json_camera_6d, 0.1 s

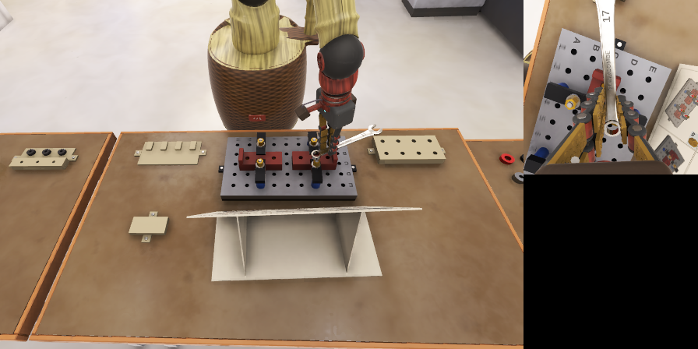R 186 -78 760, 13 52 84, 36 76 -53, 15. Base. Camera 709, -4 -59 -81
{"arm": {"position": [0.186, -0.078, 0.760], "rotation": [0.922, -0.377, 0.090, 0.365, 0.763, -0.533], "gripper": 0.015}, "base": [0.000, 0.000, 0.000]}

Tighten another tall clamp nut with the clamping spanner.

{"arm": {"position": [0.185, -0.071, 0.759], "rotation": [0.903, -0.416, 0.106, 0.405, 0.742, -0.535], "gripper": 0.000}, "base": [0.000, 0.000, 0.000]}
